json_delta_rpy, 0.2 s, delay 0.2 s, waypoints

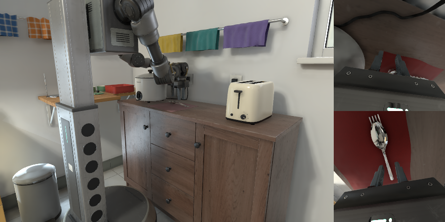R 581 -66 854, 0 0 -100, 100 -7 0, 31. L 663 69 853, 0 0 -100, 6 -100 0, 35. Base. Camera -480 -952 1080, 70 68 -23, 70 -72 -1

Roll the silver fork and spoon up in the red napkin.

{"right": {"position": {"x": 32.9, "y": -62.2, "z": 0.8}, "rotation": {"roll": 0.1, "pitch": 0.2, "yaw": -0.3}, "grip": 0.31}, "left": {"position": {"x": 0.0, "y": 0.3, "z": 0.7}}}
